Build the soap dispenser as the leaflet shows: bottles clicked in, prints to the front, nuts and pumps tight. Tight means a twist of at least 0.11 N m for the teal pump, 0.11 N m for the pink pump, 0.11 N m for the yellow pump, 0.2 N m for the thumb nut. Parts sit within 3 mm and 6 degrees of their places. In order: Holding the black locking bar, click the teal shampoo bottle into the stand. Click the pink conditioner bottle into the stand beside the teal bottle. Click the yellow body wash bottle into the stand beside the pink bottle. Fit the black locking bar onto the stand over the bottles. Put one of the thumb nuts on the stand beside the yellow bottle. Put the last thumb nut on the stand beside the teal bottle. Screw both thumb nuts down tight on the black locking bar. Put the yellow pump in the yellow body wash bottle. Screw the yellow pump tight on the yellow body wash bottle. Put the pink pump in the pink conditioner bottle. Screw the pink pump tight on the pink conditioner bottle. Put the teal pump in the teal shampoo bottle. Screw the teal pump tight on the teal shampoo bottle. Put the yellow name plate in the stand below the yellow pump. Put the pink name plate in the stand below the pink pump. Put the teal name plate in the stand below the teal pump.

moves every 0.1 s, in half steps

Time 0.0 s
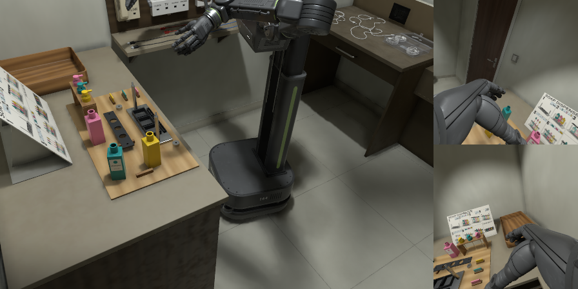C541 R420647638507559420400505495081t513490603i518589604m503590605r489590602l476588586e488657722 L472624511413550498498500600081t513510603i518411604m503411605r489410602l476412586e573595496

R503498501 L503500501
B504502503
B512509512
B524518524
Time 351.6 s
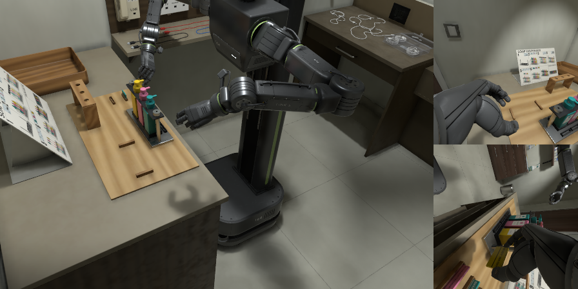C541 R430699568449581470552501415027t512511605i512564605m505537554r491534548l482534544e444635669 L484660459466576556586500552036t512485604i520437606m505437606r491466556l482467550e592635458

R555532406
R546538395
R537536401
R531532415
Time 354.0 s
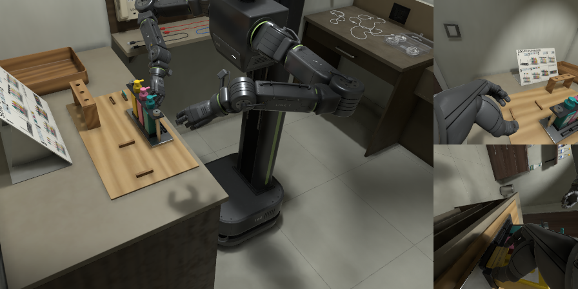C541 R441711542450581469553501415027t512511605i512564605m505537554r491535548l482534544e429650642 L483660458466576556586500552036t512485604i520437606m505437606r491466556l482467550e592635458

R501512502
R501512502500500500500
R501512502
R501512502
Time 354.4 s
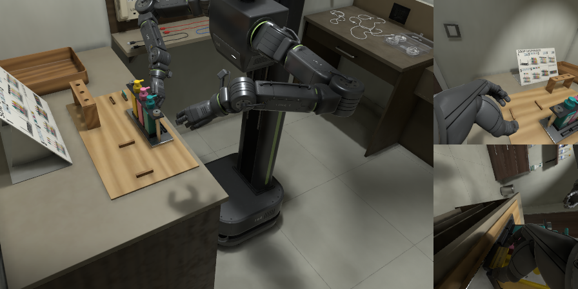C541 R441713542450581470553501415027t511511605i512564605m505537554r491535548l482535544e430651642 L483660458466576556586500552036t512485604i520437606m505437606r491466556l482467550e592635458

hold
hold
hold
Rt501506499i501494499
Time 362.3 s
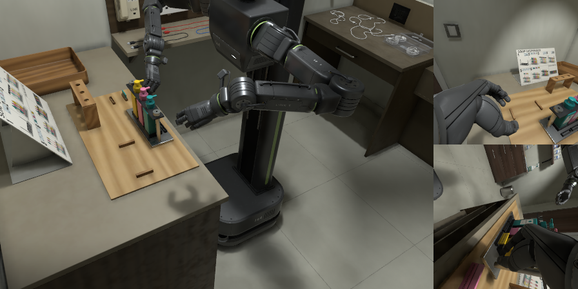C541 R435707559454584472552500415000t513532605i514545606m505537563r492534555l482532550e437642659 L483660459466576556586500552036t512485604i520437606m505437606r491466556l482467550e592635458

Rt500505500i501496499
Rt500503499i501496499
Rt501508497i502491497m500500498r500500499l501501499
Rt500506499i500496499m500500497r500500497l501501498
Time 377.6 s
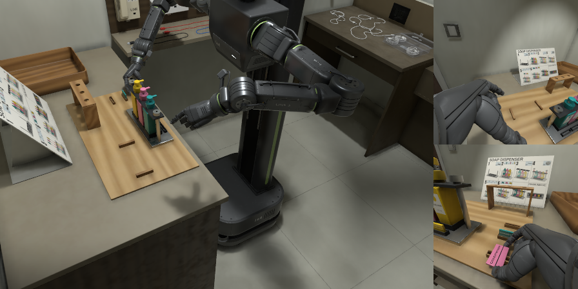C541 R418719581532579447414500449026t513513605i513565606m505538554r491535548l482534544e450644673 L483660459466576556586500552060t513510603i513411604m505463566r491466556l482467550e592635458

Lm500500496
hold
hold
Rt502508499i500492499 Lm500500499
Ri500493499 Lt500497501i500504501
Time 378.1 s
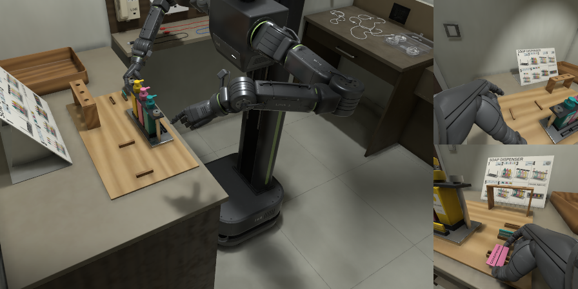C541 R418719581532579447414500449026t513513605i513565606m505538554r491535548l482534544e450644673 L483660459466576556586500552060t513510603i513411604m505463563r491466556l482467550e592635458

Rt500503500i500497500 L496498511t500490502i500509502
R501498502497500499500t499500500i501500500 L487498524500502500500i500509501
Rt499499500i501501500 L471500547500506500500i500507501
Rt499498500i500502500 L455500570501508502500t500496500i500505500
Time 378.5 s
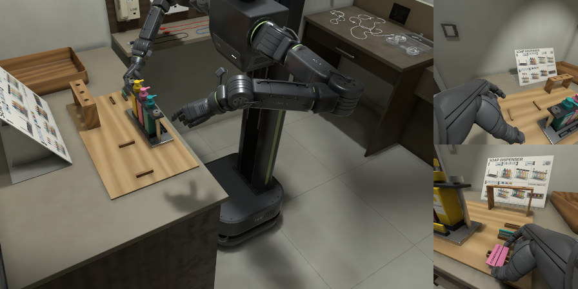C541 R418718581532578447414500449028t513512605i513566606m505538554r491535548l482534544e450643673 L481660462467576556586500551046t513501605i513421605m505463562r491466556l482467550e590634457

Rt500498500i500502500 L443502591501510502500i500504500
Rt500496500i500504500 L434500604503512501500t500497500
Rt500496500i500505500m500499504r500499503l500500501 L429500613503512501500t500496500i500504500
Rm500500505r500499504 L426500616503512501500t500501500i499500500e400444470
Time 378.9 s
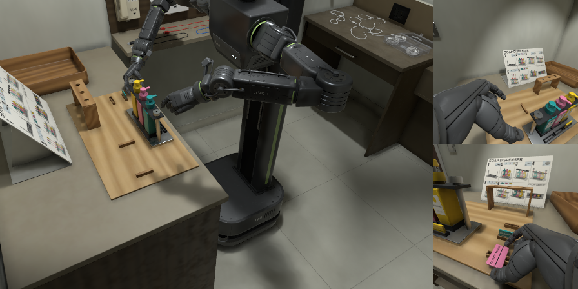C541 R418718581532578447414500449033t513508605i513570606m505537555r491535549l482534544e450643673 L470660478471575559589499545041t513498605i513425605m505464562r491466556l482467550e579627452

R499488503i500502500m500500505r500499503l500499505 L426502616501512502500t500497500i500504500e384442475
R495470504m500500504e501478506 L426502616501512502500t499500500i500499500e375446483
R489442510m500499503r500500502e509466514 L428500615502512504500i500499500e369456493
R483416515497500499500e519458522 L426500616504512503500e363466500
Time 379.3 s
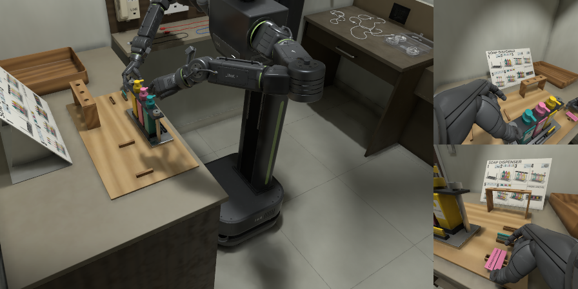C541 R417714582532578447414500449035t513507605i513572606m505537561r491534552l482533549e450640674 L457661499475575561592500538039t513497605i513426605m505464562r491466556l482467550e558618448

R478394519 L428500615504512503500e361478510
R475380523495500498500m500500501r500500502l501500501 L428500615503512501500
R473374523 L432504618
R472372524496498497500 L434506619502504504500
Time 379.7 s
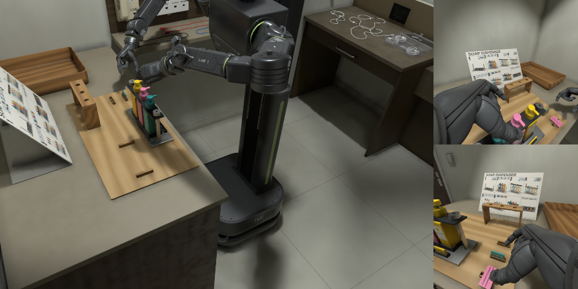C541 R412695586532577445414500449035t513507605i513572606m505536562r491534554l482533550e456633679 L445661519479574564595499532040t512497605i512425605m505464562r491466556l482467550e534615451

R471372523r500500501 L442510622502500504500e368526544
R471374523497498499500 L448514624504494503500e372528553
R473380522497500499500 L456518627504490503500
R475392523497500499500 L463522628504484503500
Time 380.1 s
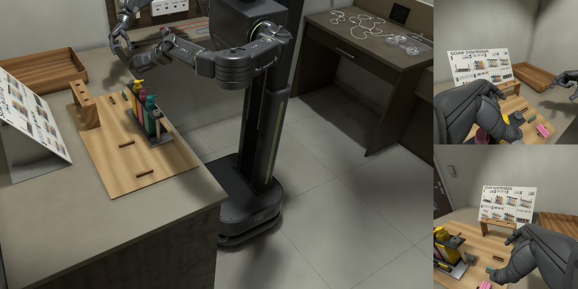C541 R406673590533576445414500449035t513507605i513572606m505536562r491534555l482533550e461629682 L436664540478573565594499533040t512497605i512425605m505464562r491466556l482467550e512619460

R482414517 L467524628504482503500e382546588
R486436513497500499500 L469526627504480503500e387544604
R492460506 L470530624502480504500e400542607
R497480504 L472538619502480504500e409548613
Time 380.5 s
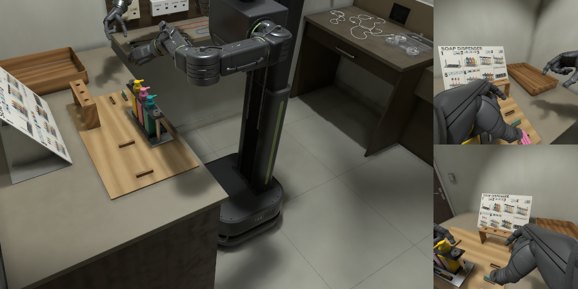C541 R403661592534575444414500449035t513507605i513572606m505536562r491534555l482533550e462629682 L429669563471572563591499542040t512497605i512425605m505464562r491466556l482467550e492627476

L473552603502482504500e430556606
Re497500499 L476568580504486503500e451560589
L479590550503490501500e476592562
R503498496 L482608522501492502500e498614538
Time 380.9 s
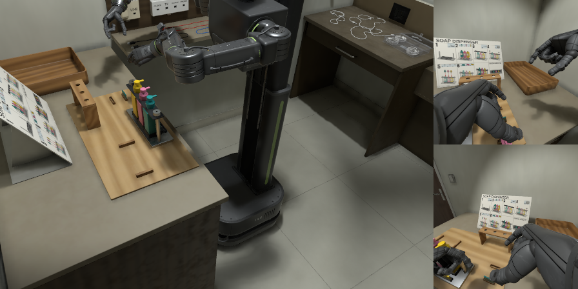C541 R403660593534575443414500449035t513507605i513572606m505536562r491534555l482533550e462629682 L425680578465571562587500550040t512497605i512425605m505464562r491466556l482467550e483638492

L485618501501496502500e518628520
L487622486e527612510
L492612482e527586505
L494592483501498502500e525568506
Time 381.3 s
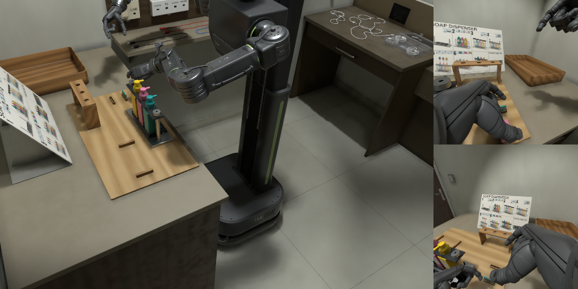C541 R403660592534575443414500449035t513507605i513572606m505536562r491534555l482533550e462629682 L422700578464570562586500551040t512497605i512425605m505464562r491466556l482467550e486657494

L496564486e522554505
L500540491e520544504
L502520495e512528503
L503508496
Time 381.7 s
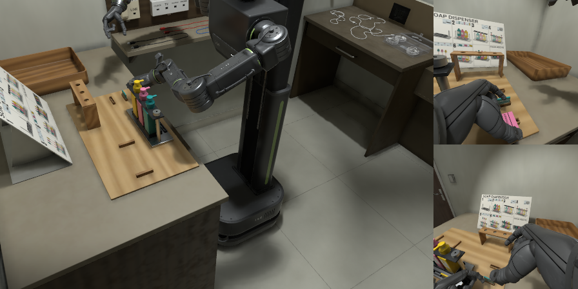C541 R403660593534575443414500449035t513507605i513572606m505536562r491534555l482533550e462629682 L421709577463569562586500551040t512497605i512425605m505464562r491466556l482467550e489665495

hold
hold
L502498499
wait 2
R505498497 L503498496
hold
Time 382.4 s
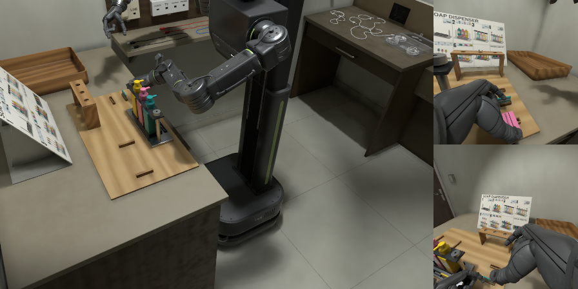C541 R403660592534575443414500449035t513507605i513572606m505536562r491534555l482533550e462629682 L421709576463569562586500552040t512497605i512425605m505464562r491466556l482467550e490665495

hold
hold
L502512499t500501500
L502524499t500497500i500503500
